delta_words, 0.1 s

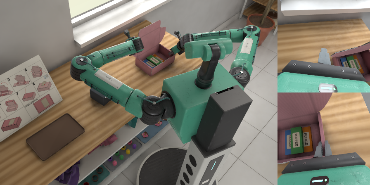R 287 1237 1506, -38 83 41, 72 -1 69, 9. L -20 1131 1389, -29 70 65, 91 0 41, 0. Base. Camera 1293, 4 74 67, 100 -5 0

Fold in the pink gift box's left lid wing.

R right 0 tipaway 0 close 9 L right 9 away 3
